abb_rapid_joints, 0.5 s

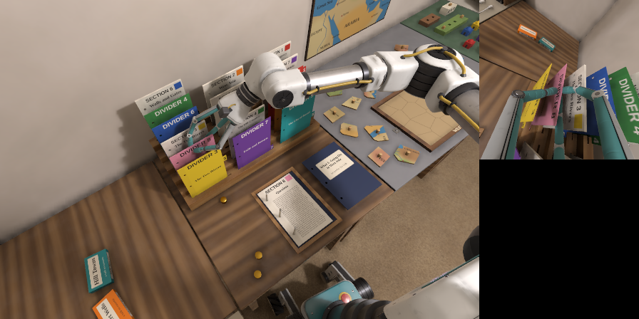R joints 90 19 -85 99 91 -43 74, 605 259 994, 8 77 -63, 99 0 13, 8, tips 0 -10 200, 10 5 199, -8 5 200. Torso joints 302. Base. Camera 125 276 1607, 52 -15 -84, -41 -91 -9
MoveAbsJ [89.9,18.7,-85.4,98.6,91.2,-43.1,73.9], vmax, fine, tool0;
g_MoveTo 7.7;
Set_thumb [0.0,-10.0,199.6];
Set_index [10.0,5.4,199.4];
Set_middle [-8.1,4.8,200.0];
Set_torso [302.2];
Set_base [0.0,0.0,0.0];

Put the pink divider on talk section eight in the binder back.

g_MoveTo 0.0;
Set_thumb [0.0,-3.7,198.1];
Set_index [-0.3,0.2,198.0];
Set_middle [1.5,-1.0,197.9];
